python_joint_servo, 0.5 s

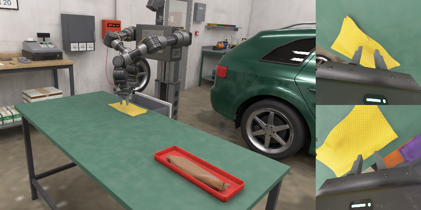R joints 87 -13 -120 89 -64 -6 49, 430 41 868, 8 -5 -100, -59 -81 -1, 35. L joints 88 1 -128 59 -61 27 -10, 564 118 868, -21 -1 -98, 30 -95 -6, 35. Torso joints 813. Base. Camera 1719 1245 1389, -77 -56 -31, -60 80 5
right.servo_j([1.526, -0.231, -2.091, 1.553, -1.124, -0.104, 0.855])
right.gripper.move(0.035)
left.servo_j([1.529, 0.025, -2.226, 1.037, -1.065, 0.468, -0.179])
left.gripper.move(0.035)
torso.move(0.813)
base.move(0.000, 0.000, 0.000)

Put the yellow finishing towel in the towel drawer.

right.servo_j([1.482, -0.323, -2.078, 1.471, -1.155, -0.175, 0.530])
right.gripper.move(0.040)
left.servo_j([1.502, -0.107, -2.289, 0.906, -1.081, 0.556, -0.516])
left.gripper.move(0.037)
torso.move(0.814)
